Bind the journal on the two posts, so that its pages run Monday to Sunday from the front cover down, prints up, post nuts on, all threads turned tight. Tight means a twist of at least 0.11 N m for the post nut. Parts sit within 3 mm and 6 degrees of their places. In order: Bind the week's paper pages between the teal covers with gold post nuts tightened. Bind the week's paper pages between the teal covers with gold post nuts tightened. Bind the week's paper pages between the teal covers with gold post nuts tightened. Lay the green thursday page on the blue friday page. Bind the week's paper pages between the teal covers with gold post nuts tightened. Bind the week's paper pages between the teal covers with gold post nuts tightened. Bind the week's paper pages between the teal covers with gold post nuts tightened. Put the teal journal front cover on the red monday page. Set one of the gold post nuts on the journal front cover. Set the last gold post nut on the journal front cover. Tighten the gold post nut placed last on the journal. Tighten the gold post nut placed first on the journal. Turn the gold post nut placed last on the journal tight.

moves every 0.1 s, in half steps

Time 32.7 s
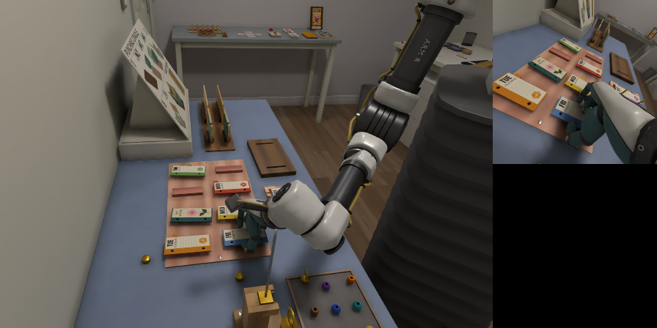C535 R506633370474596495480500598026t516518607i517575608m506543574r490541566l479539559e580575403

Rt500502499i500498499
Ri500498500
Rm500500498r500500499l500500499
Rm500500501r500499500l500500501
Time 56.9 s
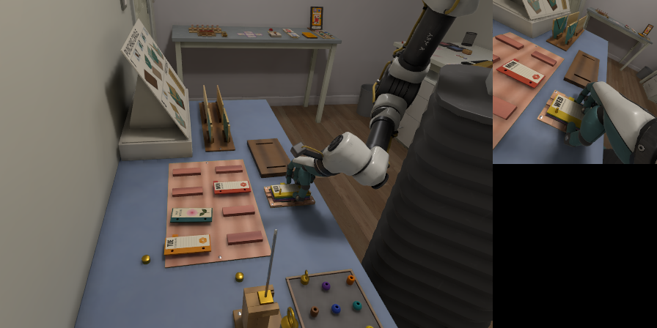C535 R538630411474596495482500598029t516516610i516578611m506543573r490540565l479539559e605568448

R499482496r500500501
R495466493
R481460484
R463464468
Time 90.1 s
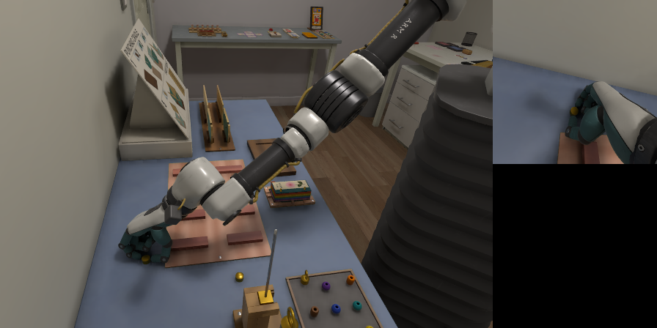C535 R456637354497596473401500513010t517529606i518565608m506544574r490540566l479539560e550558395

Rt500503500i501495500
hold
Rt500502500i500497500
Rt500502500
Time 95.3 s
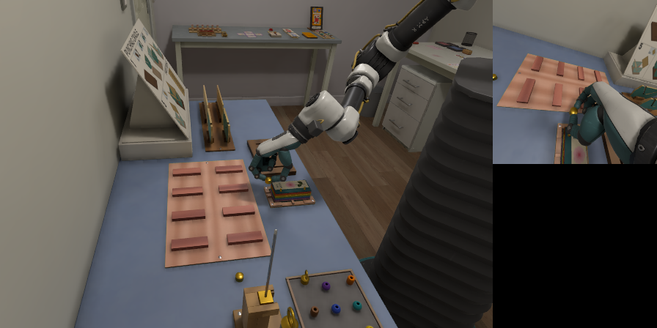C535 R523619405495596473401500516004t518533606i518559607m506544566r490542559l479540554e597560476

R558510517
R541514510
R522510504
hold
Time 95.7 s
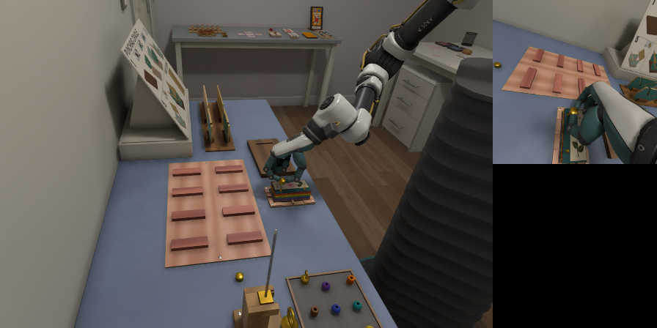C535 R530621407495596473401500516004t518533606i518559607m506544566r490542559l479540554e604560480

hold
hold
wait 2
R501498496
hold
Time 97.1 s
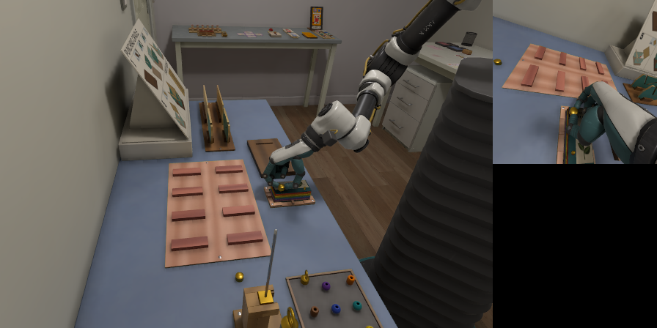C535 R530625406495596473401500516004t518533606i518559607m506544566r490542559l479540554e607563477

R502502498
R502504498
R500506498t500502499r499500499l500501499
R500506498m500500499
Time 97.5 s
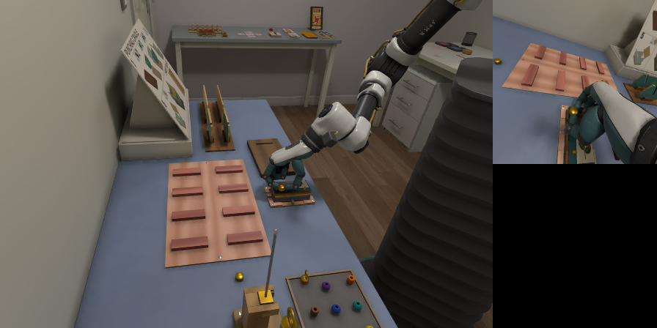C535 R530626406495596473401500516004t518533606i518559607m506544566r490542559l479541553e607563476

Rt500503499i501496499r500501499
Rm500500498r500501498l500500499
hold
Rl500500499
hold
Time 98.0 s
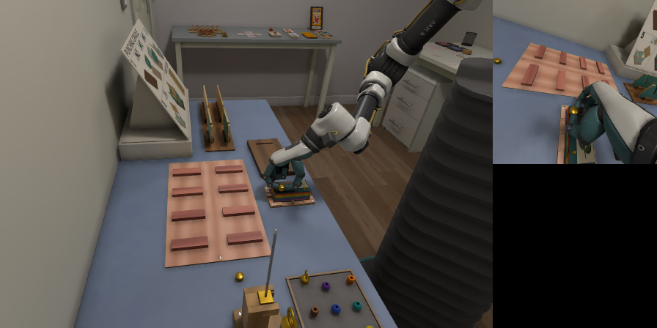C535 R530626406495596473401500516004t518533606i519559607m507544564r490542557l478541552e607564476

hold
hold
R500500500t499502499
R502498500r500500501
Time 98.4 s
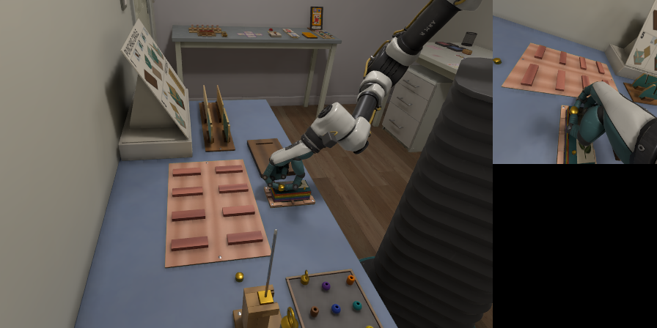C535 R530626406495596473401500516004t518533606i519559607m507544564r490542557l478541552e607563476

R502500500i500497499m500500501l501500501
Rt500501499
Rr500500501
R500502498m500500501l500500501
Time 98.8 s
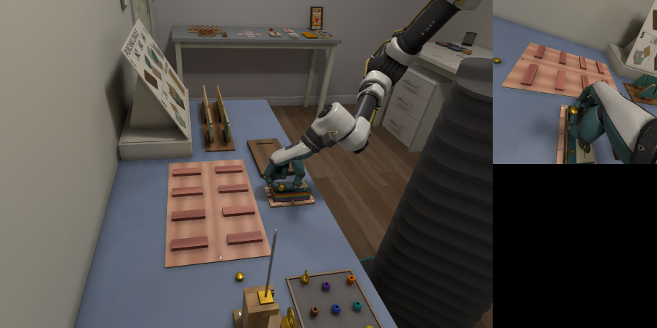C535 R530626406495596473401500516003t518533606i518559607m506544565r490542558l479541553e607563477

hold
R500502498m500500501
hold
Ri501496499
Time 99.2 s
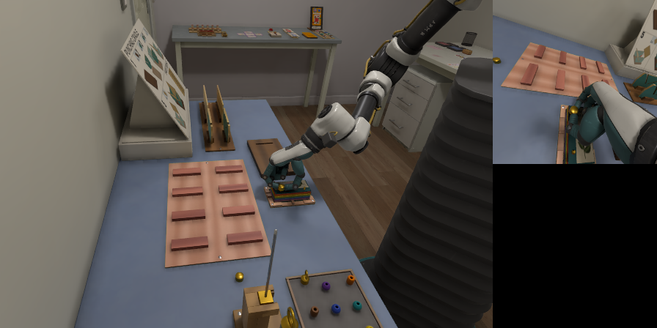C535 R530627406495596473401500516003t518533606i518559607m506544566r490542558l478541553e607563476

Rm500500499
R500498498r500500499l501500499
hold
hold
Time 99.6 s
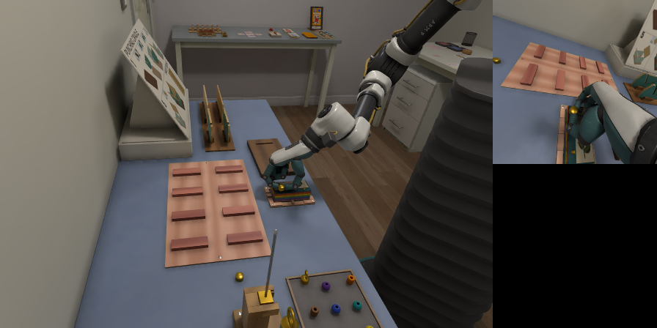C535 R530627406495596473401500516003t518533606i519559607m507544565r490542558l479541552e607563477

hold
R500498498
hold
hold
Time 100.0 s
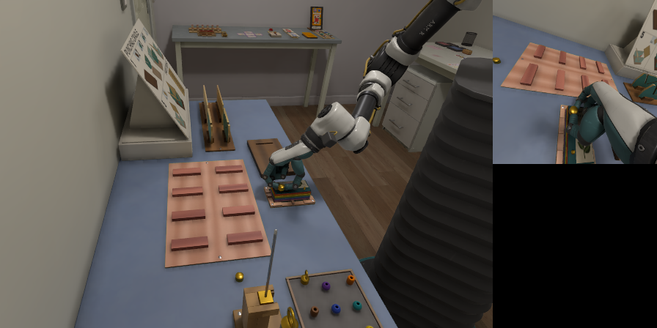C535 R530626406495596473401500516003t518533606i519559607m507544565r490542558l479541552e607563477

hold
hold
Ri500498499
R502502498t500499500i500501500
Rt500497500i500502500
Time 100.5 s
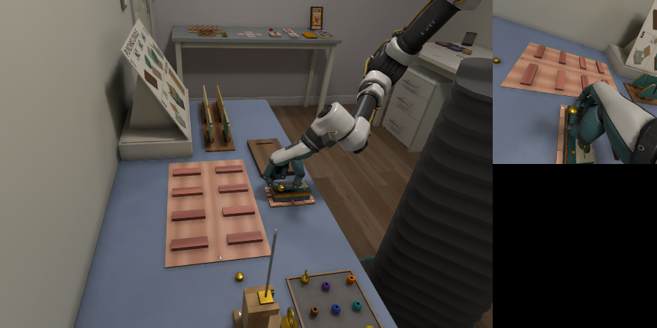C535 R530627406495596473401500516003t518533606i519559607m507544565r490542558l479541552e607563477

R502500498t500496500i500503500
Rt500499500i500504500m500500502r500500502l500499502
Ri499503500m500499505r500500503
R501498496m500500506r500500504l501498503
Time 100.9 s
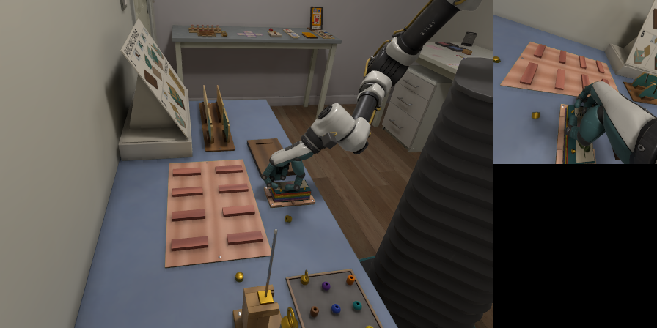C535 R530627406495596473401500516008t518530606i518563607m506544567r490542559l479540554e607563477

Rm500500506r500498505l501498503
hold
Rr500499503l500500502
Rm500500502r500500502
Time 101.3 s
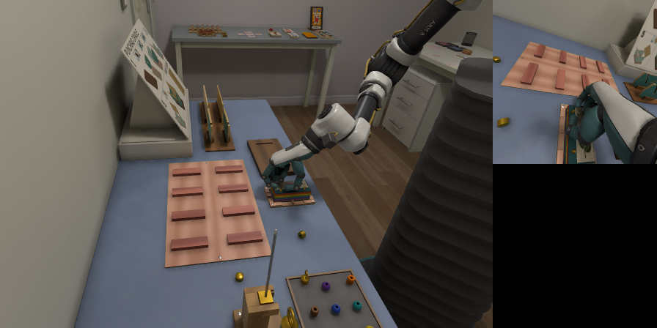C535 R530627406495596473401500516008t518531606i518564607m507544573r490540564l479538557e607563476

Rl500500501
Rl500500501
Rl500500501
hold
Ri500499500l500501501
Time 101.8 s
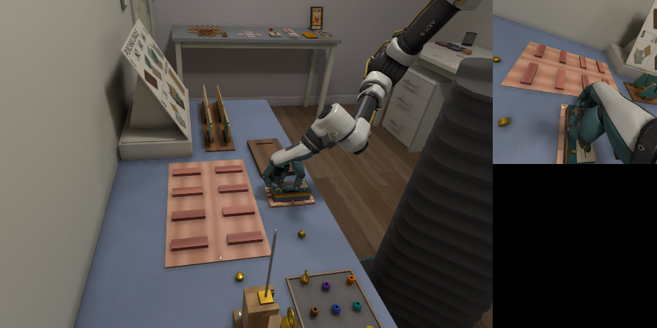C535 R530627406495596473401500516008t518531606i518564607m507544574r490540566l479538559e607563476

R503488496t499505500i500495500
R503472494
R507466483505506497500i501495500
R516468469512516492500i500495500
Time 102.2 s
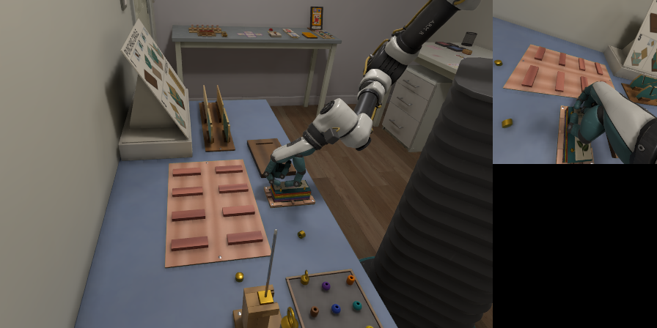C535 R531623405496596474402500518001t517535606i518559608m507544574r490540566l478539559e607563476

R521478457516524489500i500495500
R521490457521528488500t501496500i501495500
R520498459523528486500t500498500i500497500
R520500463523528486500t500502500i500498499m500500499
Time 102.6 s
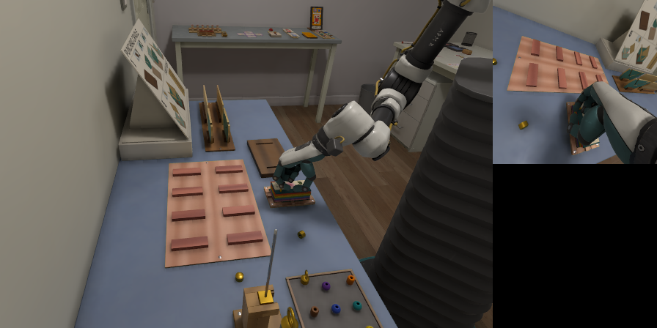C535 R536621398500599488407505536000t518533606i519553608m507544574r490540566l478539559e612574455

R517500467523530486500i500498500m499500500
R514500468523530488500t500504500
R515502466523530488500t500504500
R517504467523528486500t500504501
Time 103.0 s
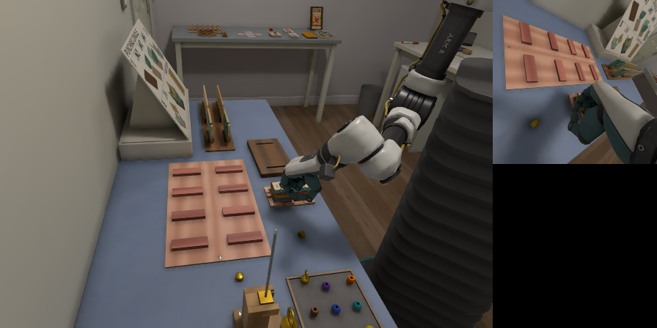C535 R539621391509600503418506557000t517538606i519552608m506543574r490540566l478539559e612577433

R517508467523528486500t500504500
R516512469523530488500t500502500
R516522469520528490500t501502498i501496498m500500499r500500499l500500499
R519534467516522489500m500500497r500500497l500500498
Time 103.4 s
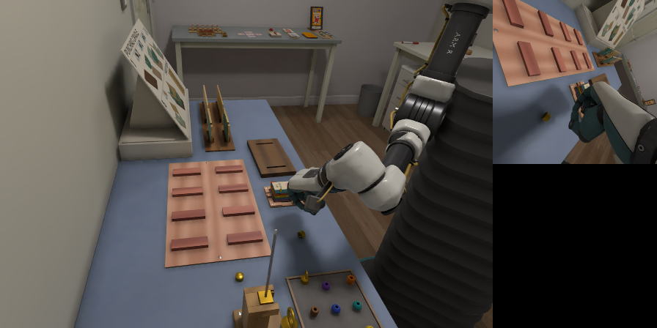C535 R543625385520597516432502573000t517540607i519552608m506543574r490540566l478539559e608574415

R518538471512516492500l501500497
R515532476t500502499m500500497r500500497
R511520486m500500497r500501498l500501498
R507508495
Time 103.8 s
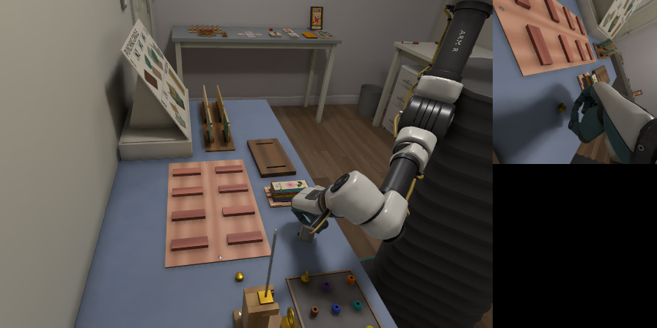C535 R546632380525595520437500578000t518540606i520551608m506544570r490540562l479539556e606571407

Rr500501499
hold
Rt500502499i500498499
hold
Rt500501499
R502496502
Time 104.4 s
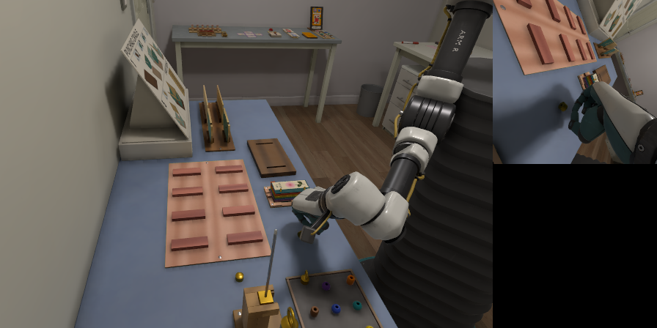C535 R546632380525595519437500578000t517539606i519551608m506543569r490542561l478540555e606571407

hold
Ri501499499
hold
hold
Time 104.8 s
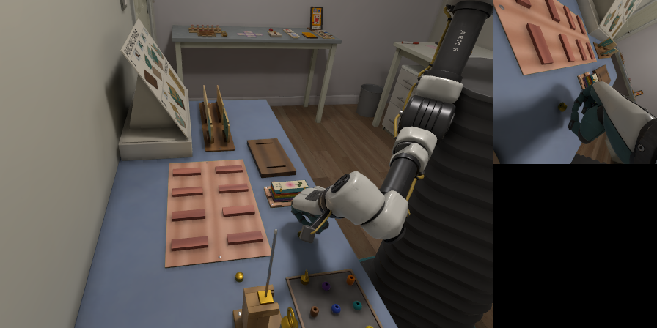C535 R546632380525595519437500578000t517539606i520551608m506543569r490542561l478540555e606571407

R502504498
R500512498
R498516498i500498499
R496512497
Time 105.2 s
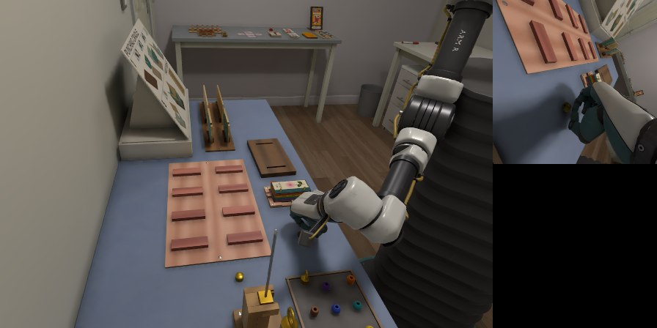C535 R546635380525595519437500578000t517539606i520551608m506543569r490542561l478540555e606571406

R498506498
R499502496
R497498495
R495494495
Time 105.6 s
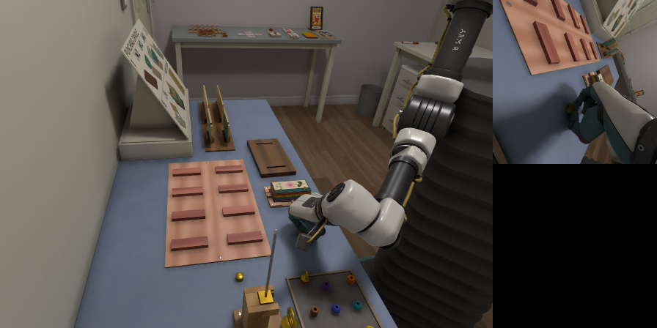C535 R545636379525595519437500578000t517539606i520551608m506543569r490542561l478540555e605570405

R495492495
R497494495t501502499
R496494497
R496492497
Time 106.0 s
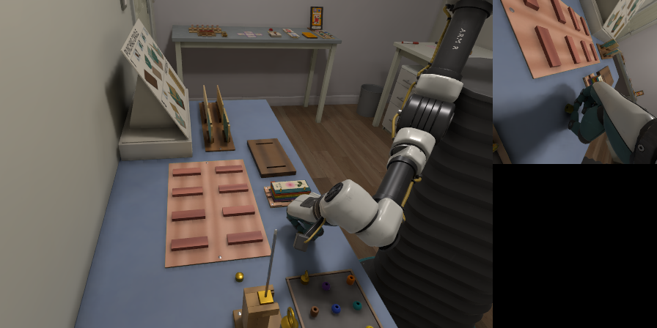C535 R543635378525595519437500578000t518539606i520551608m506543569r490542561l478540555e603570404

R497492495
R497494495t500505498i500496497
R497494495t501507497i501494496m501501498r499500498l500500498
R497494495m501500497r499500497
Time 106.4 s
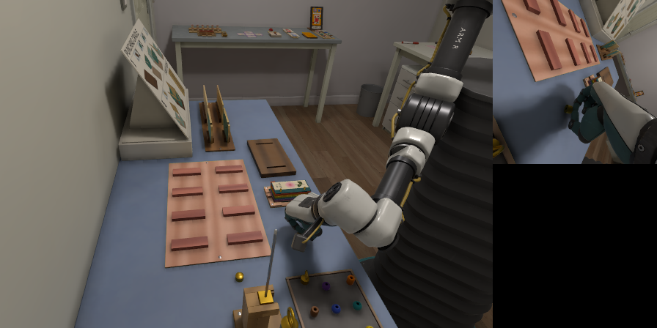C535 R542634377525595519437500578000t518540606i521551607m506544567r490542560l478540554e603569403

R497496495t501506497m500500497l501501498
R496496497m500500497r500501497l501501498
R496496497i498495497l500501498
R498496498m500501498r500501498
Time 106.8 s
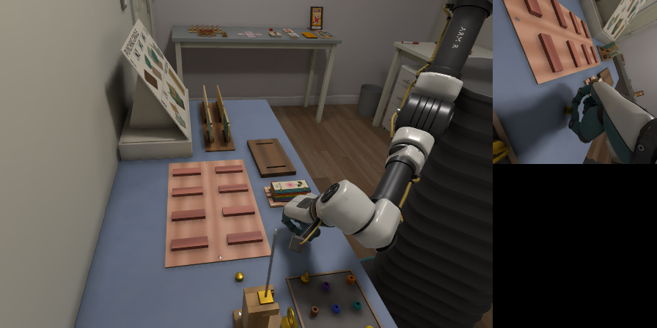C535 R541634376525595519437500578000t517541605i521550607m507544564r490542557l478542552e601568402

Rr500501499l500500499
hold
Rt501501500i500498499m500501499r500501499
Rt501500500i500499499m500500501r500500501l501500501
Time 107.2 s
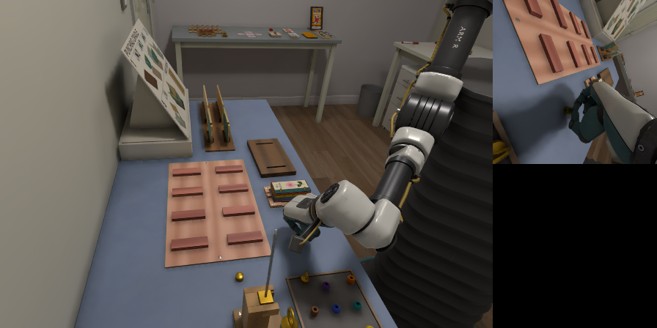C535 R541634376525595519437500578000t517541606i520551608m506545563r490543556l478542551e601568402

Rm500499503
R507488504t500497500i500503499m500499505r500498504
R511482506498498502500t500491501i499511500m500500506r500500504l501498505
R507480504490492508500t500488500i498516501m500500506r500499504l500499504
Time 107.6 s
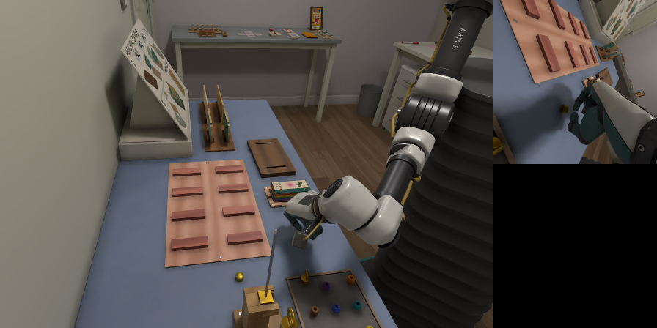C535 R542632377523596518436501577002t517534606i519559608m506544569r490542560l479540555e603569403

R502482500481484515500t500489500i498513500m500500506l500498506
R498488498476480518500m500499504r500500502
R498496498474478517500t500498501i499501500r500500502
R498500498474478517500r500500502
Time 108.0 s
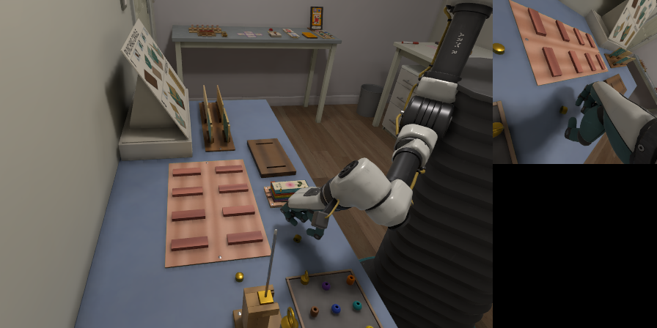C535 R541631376510599503425505566014t517526607i517568608m506543574r490542563l479539559e610574413

R498500498474480519500r500500502
R499498496474480519500r500500502
R499498496474480517500r500499501
R497500495476478518500r500499501
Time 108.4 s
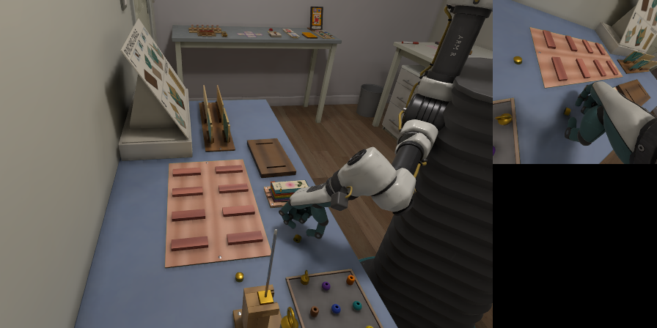C535 R540631374498599485415506553014t517526607i517567608m506543574r490541565l479539559e617577425

R496502497476478520500
R496500497474480519500
R499500496474480517500
R499500496474480517500
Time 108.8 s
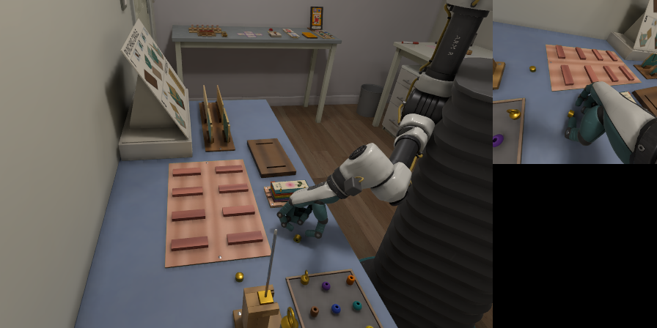C535 R538632373489594466408503538014t517526607i517567608m506543574r490540566l479539559e622577436

R497500495477480516500
R498498498484488511500
R500498498
hold
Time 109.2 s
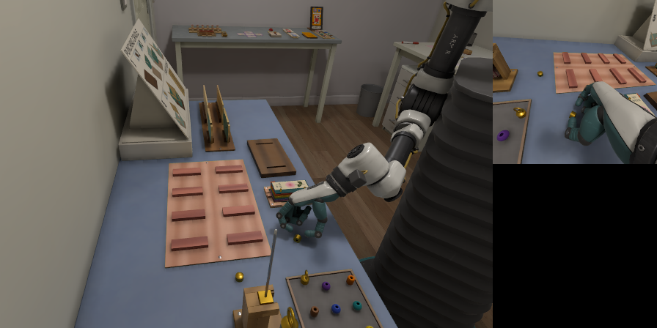C535 R538632372485589456405500532014t517526607i517567608m506543574r490540566l479539559e623577443

hold
hold
hold
R500508498502504500500
R500518498502510500500
